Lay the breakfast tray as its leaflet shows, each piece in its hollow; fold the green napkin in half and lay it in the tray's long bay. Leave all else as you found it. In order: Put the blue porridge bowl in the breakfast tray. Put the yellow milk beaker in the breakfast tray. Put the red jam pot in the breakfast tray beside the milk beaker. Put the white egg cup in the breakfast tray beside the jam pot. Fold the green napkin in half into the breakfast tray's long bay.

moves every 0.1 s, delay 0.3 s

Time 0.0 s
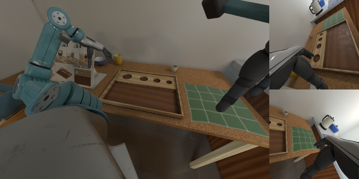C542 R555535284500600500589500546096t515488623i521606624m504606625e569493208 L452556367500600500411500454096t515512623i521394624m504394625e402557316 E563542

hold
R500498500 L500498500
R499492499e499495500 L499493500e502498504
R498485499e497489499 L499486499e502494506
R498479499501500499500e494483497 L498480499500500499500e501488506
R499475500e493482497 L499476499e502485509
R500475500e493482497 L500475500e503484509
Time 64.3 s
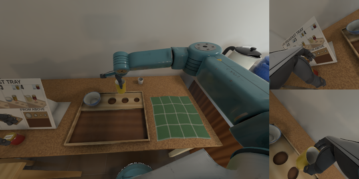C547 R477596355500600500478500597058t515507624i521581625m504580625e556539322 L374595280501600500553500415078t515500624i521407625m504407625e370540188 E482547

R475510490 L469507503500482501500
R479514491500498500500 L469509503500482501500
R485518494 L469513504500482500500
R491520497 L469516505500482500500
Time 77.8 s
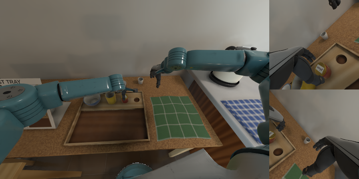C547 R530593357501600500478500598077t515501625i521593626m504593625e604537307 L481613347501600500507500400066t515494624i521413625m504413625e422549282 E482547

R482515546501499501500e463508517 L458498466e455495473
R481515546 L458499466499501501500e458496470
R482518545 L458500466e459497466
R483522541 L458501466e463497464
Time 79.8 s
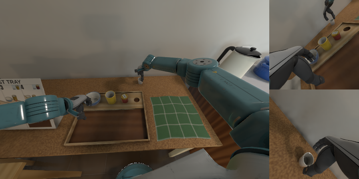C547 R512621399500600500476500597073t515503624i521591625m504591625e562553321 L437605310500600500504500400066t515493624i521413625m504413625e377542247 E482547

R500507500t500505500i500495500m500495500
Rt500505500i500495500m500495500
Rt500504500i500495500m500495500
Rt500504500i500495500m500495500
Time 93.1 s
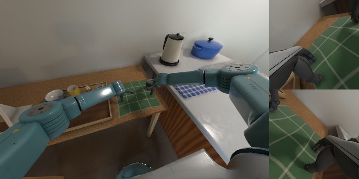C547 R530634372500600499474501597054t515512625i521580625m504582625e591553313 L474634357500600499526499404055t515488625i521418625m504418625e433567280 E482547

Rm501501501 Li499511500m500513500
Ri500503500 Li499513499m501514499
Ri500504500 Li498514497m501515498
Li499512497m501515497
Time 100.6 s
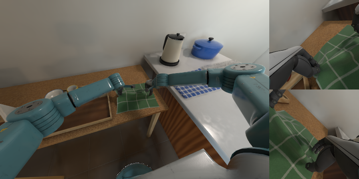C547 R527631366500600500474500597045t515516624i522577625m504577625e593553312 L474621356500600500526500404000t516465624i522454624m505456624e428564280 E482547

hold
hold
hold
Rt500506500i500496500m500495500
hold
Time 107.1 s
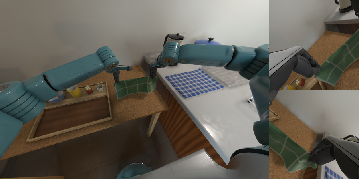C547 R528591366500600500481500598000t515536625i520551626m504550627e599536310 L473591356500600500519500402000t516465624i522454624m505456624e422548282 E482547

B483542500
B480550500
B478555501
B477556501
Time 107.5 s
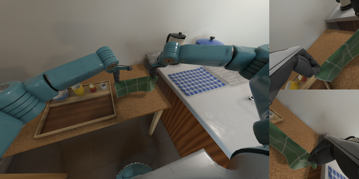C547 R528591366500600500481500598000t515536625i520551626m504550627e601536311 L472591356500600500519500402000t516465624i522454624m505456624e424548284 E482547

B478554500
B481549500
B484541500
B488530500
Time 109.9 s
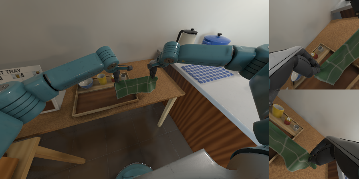C547 R528591366500600500481500598000t515536625i520551626m504550627e599536310 L473591356500600500519500402000t516465624i522454624m505456624e422548282 E482547

R471504471500497500500 L471504466500497500500
R467505467500496500500 L468505461500497500500
R466505466500496500500 L467505459499496500500e460503476
R466505466500497500500 L466505458499496500500e462501474
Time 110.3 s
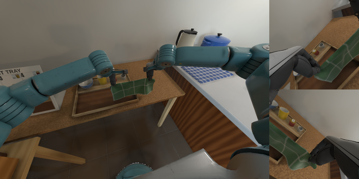C547 R521592359500600500479500598000t515536625i520551626m504550627e597536311 L466592347500600501521501402000t516465624i522454624m505456624e414550280 E482547

R466505466500497500500 L466506459499496500500
R465507470500496500500 L466508462499496500500
R466509476499496500500 L467509469499497500500
R472515491 L473515486499498501500
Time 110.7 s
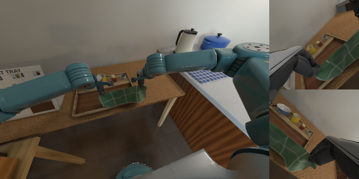C547 R507594345500600501474499597000t515536625i520551626m504550627e588537316 L452594330500600501526501403000t516465624i522454624m505456624e397552269 E482547

R479519507500499500500 L479519504
R486521519e485507503 L486521517499499500500
R491520524 L490519523
R493519525 L492518524
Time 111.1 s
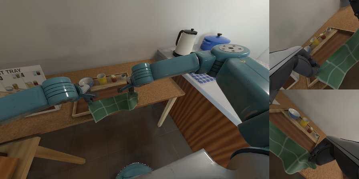C547 R495598337500600500470500595000t515536625i520551626m504550627e575540320 L441598321500600501529501404000t516465624i522454624m505456624e386555258 E482547

R494519526 L493518524e507504507
R494518526 L493518524e508503508
R494517525 L493517525
R494517525 L493517524
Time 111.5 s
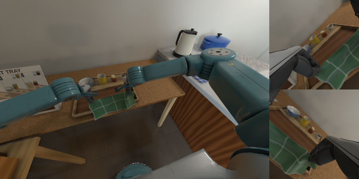C547 R489607346500600500470500595000t515536625i520551626m504550627e570543321 L436607330500600499530499405000t516465624i522454624m505456624e387558258 E482547

R494517525 L493517524
R494517524 L493517523
R495517524 L493516522
R495516523 L494515522
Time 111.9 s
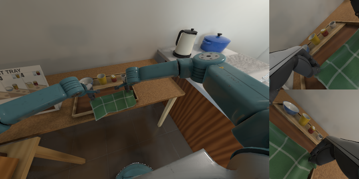C547 R486614356500600500470500595000t515536625i520551626m504550627e565547322 L433614340500600499530499405000t516465624i522454624m505456624e390560261 E482547

R495515523 L494514522
R496515522 L494514521
R496514522 L495515520
R495515521 L495515520
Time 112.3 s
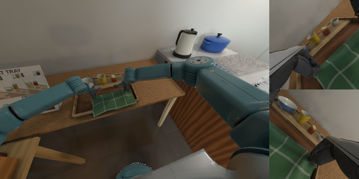C547 R483620364500600500470500595000t515536625i520551626m504550627e559551321 L430620348500600499530499405000t516465624i522454624m505456624e395563264 E482547

R495514522 L494514520
R496513520 L495512519
R497511516 L496510515
R499506510 L498506509
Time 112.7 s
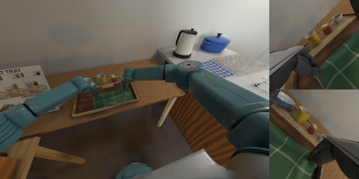C547 R480627374500600500470500595000t515536625i520551626m504550627e552555320 L427627357500600499530499405000t516465624i522454624m505456624e402565268 E482547

hold
hold
hold
hold
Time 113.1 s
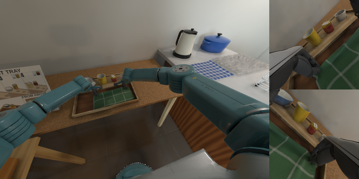C547 R479631379500600500470500595000t515536625i520551626m504550627e545558319 L426631362501600500530499405000t516465624i522454624m505456624e408566272 E482547

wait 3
Rt502524491i500487494m501491494 Li497511495m500503498
Rt502515494i501495497m500498496 Lt501489496i498502498m500496499
Rt501499498i501509500m500513500 Lt499502499i499488501m500487501
Rt500488499i500520501m500515499 Lt499511501i499479502m500477502
Rt499485500i500517500m501518500 Lt500513501i500478500m500479501
R500500500t499487501m501511499 Lt500510501i499483500
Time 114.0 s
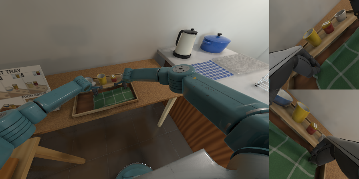C547 R479631379500600500470500595000t515537625i521551626m504550627e545558319 L426631362500600500530500405000t516465624i524455624m504456624e408566272 E482547

Rt500495500i500503499m500505499 Li499493500m500494500
hold
Ri500499500
hold
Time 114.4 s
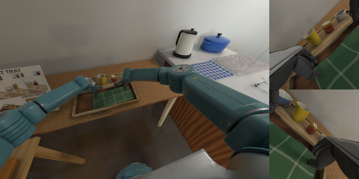C547 R479631379500600500470500595026t515527624i521568626m504567626e545558319 L425631362500600500530500405025t515474625i522434625m504434625e408566272 E482547

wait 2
R500493500t500496500i500504500m500504500 L500493500t500503500i500497500m500497500e497493501
R500485500t500490500i500510500m500510500 L500484500t500508500i500492500m500491500
R501475500t500485500i500515500m500515500 L499475499t500514500i500487500m500486500
R503470499t500483500i500517500m500516500 L498470498500500500500t500517500i500483500m500483500
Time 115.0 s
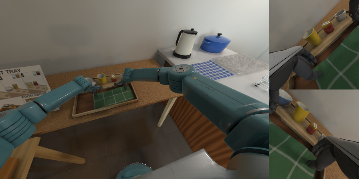C547 R479631379500600500470500595030t515525624i521569625m504569625e545558319 L426631362500600500530500405031t515476624i521430626m504431625e408566272 E482547

R506464499 L495464496
R511460499 L492460493
R514457498 L490457490
R516456497 L488457489e480477491
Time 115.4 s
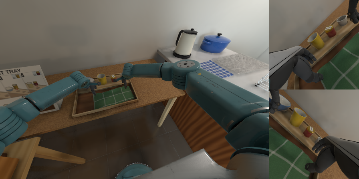C547 R479623379500600500470499595052t515514624i521580625m504581625e549553320 L425624362500600500530500405050t515485625i521421626m504420626e405562272 E482547

R516459497 L488459489
R515463498 L489463490
R511472499 L493472492
R507481499 L495481495
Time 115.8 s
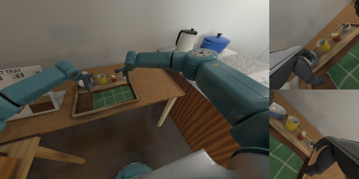C547 R485604378500600501470499595070t515505624i521589625m504589625e558543322 L421604358500600500530500405070t515495624i521411626m504411625e397554268 E482547

R503492499 L497491498
R501497500
hold
hold
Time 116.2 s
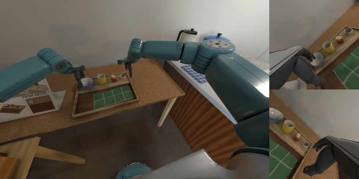C547 R490592378500600501470499595070t515504624i521589625m504589625e564537322 L418592355500600500530500405070t515496624i521411626m504411625e392548266 E482547

hold
hold
hold
hold
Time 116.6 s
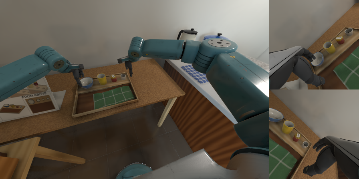C547 R490591378500600500470500595070t515504624i521589625m504589625e564536322 L417591355500600500530500405070t515496624i521411626m504411625e392547266 E482547

hold
hold
hold
hold
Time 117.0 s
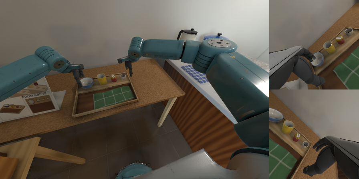C547 R490591378500600500470500595070t515504624i521589625m504589625e564536322 L417591355500600500530500405070t515496624i521411626m504411625e392547266 E482547

done
